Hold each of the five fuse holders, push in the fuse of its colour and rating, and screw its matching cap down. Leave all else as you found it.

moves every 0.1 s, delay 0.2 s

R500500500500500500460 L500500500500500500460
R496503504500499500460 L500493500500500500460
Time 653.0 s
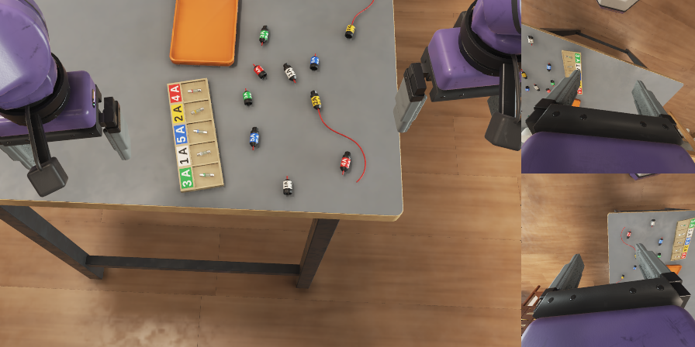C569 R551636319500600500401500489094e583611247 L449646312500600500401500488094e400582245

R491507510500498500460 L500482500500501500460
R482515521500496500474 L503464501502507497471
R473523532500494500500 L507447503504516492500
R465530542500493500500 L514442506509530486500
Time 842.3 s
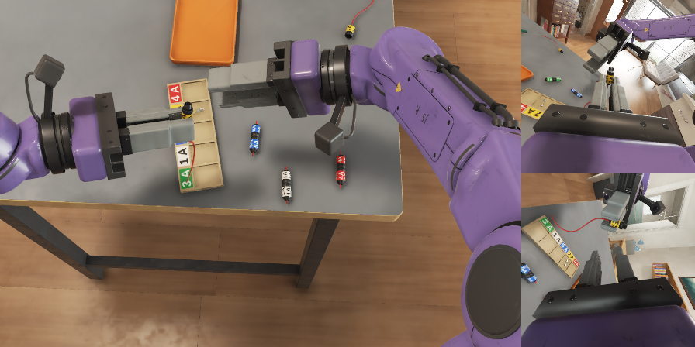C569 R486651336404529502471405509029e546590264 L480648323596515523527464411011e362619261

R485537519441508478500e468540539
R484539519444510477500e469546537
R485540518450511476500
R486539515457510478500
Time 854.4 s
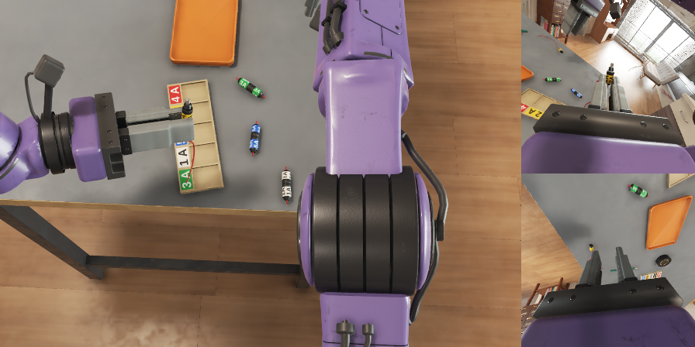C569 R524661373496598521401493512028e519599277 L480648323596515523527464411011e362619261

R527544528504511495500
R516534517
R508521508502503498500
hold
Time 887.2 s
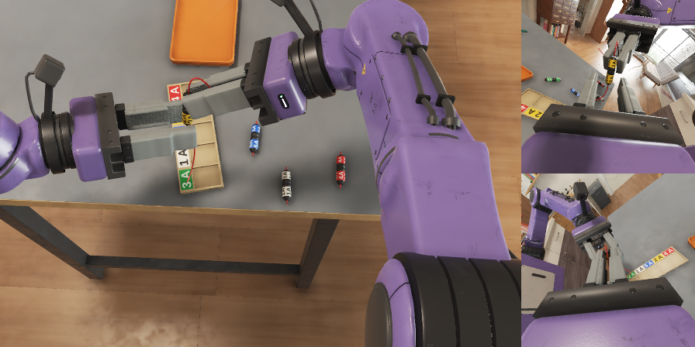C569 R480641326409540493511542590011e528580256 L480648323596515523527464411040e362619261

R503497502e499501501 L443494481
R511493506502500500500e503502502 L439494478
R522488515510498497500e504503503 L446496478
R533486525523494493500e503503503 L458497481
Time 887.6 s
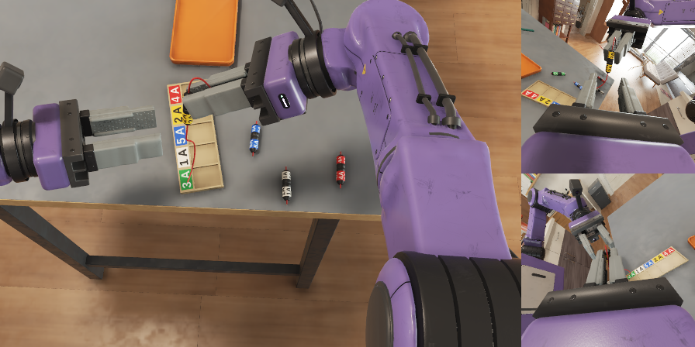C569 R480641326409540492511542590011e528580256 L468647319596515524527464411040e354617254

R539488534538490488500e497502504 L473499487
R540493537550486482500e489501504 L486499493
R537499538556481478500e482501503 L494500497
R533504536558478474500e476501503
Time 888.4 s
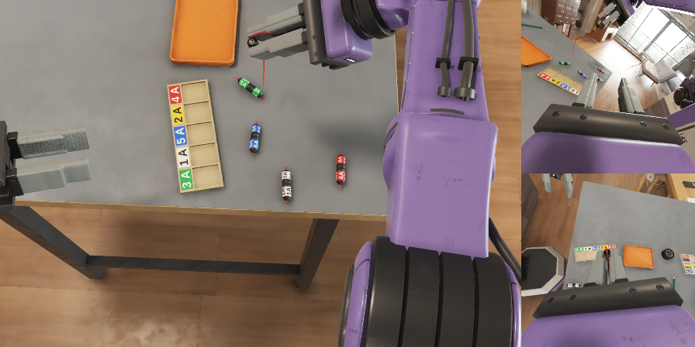C569 R500637344424564512484464592011e523581258 L452646312596515523527464411040e344616240

R524525532544464460500e467510508
R524530531541463458500e466513510
R523537530537461456500e472513510
R522546530532461455500e481513510
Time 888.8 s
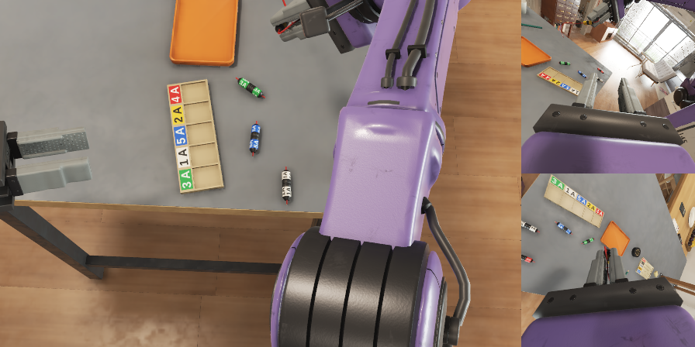C569 R508643354445578528439439551011e514583260 L452646312596515523527464411040e344616240

R520556527527463456500e489513512
R517567524521468460500e495515516
R513571518515475468500
R509569511509483478500
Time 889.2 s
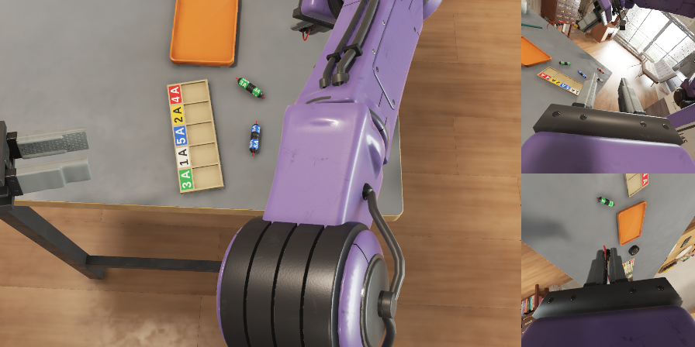C569 R515656364469586541406467498011e507588264 L452646312596515523527464411040e344616240

R505559506505490487500
R503547502503495493500
R501535500
R500524499
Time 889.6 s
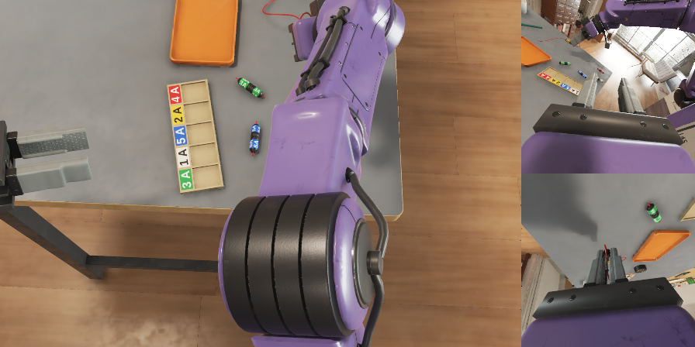C569 R518677369484587547404497473011e507593270 L452646313596515523527464411040e344616240

R499517499
R500510500
R500506500
hold
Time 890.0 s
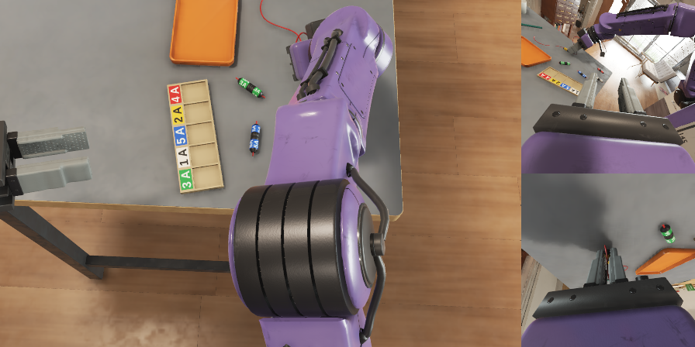C569 R518687369485586548404500471011e508596273 L452646312596515523527464411040e344616240

hold
hold
hold
R500500500500500500511
hold
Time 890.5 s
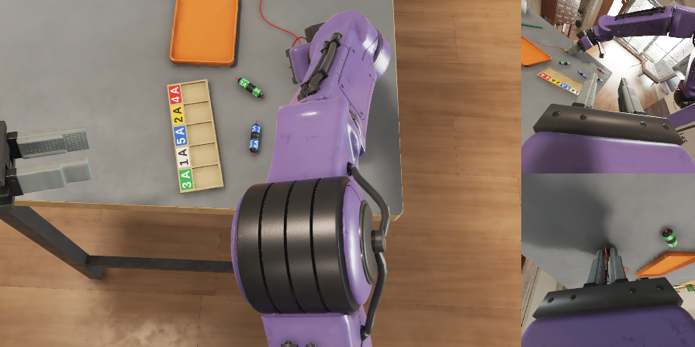C569 R518688369485586548404500471011e508597273 L452646312596515523527464411040e344616240

hold
hold
R501495498500500500518
R502486494e495493492
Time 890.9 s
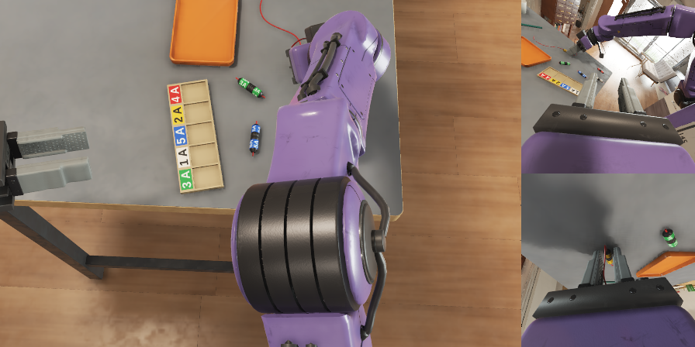C569 R518688369485586548404500471022e508597273 L452646312596515523527464411040e344616240

R503472489
R505456483
R506443478
R508434473e493469461
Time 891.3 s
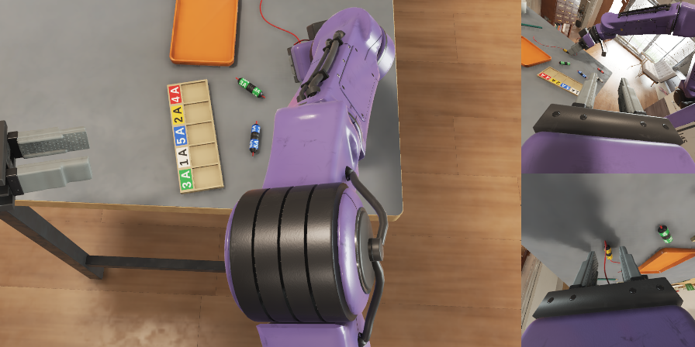C569 R519683367485586548404500471040e507595271 L452646313596515523527464411040e344616240

R509429470e492470457
R510427467e493472455
R510434466e495475457
R511446465e497480460
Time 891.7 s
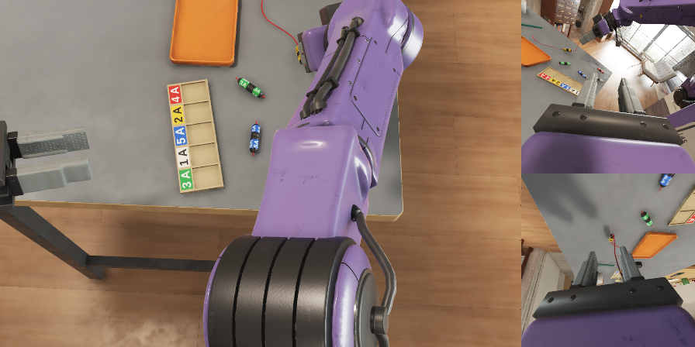C569 R521666360485586549404500471040e505585260 L452646312596515523527464411040e344616240

R509468471
R506492481
R503506491
R501509497
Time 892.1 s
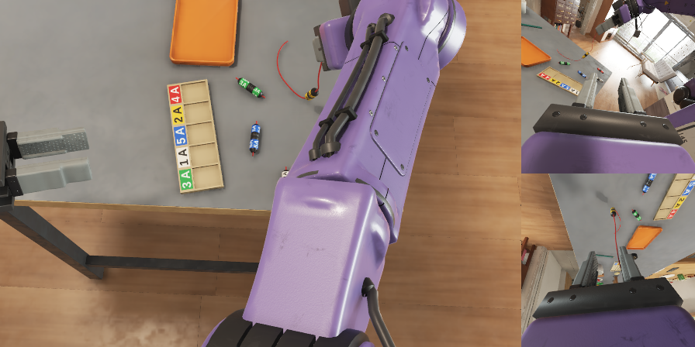C569 R524647349486586549404500471040e504578247 L452646312596515523527464411040e344616240

hold
hold
hold
hold
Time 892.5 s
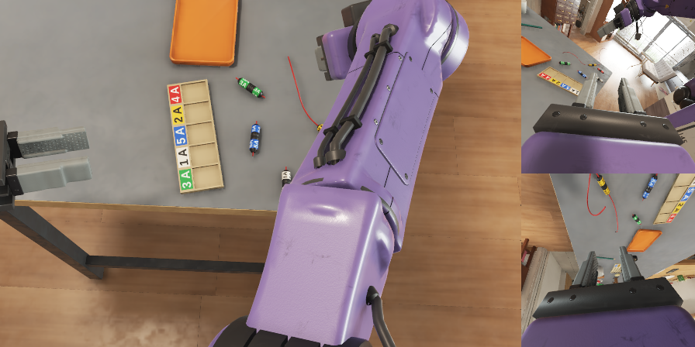C569 R525649347485586548404500471040e504578246 L452646313596515523527464411040e344616240

hold
hold
hold
hold
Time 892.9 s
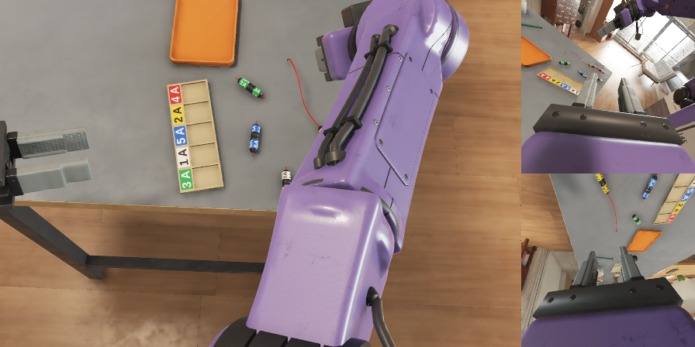C569 R525649347485586548404500471040e504578246 L452646312596515523527464411040e344616240

hold
hold
hold
hold
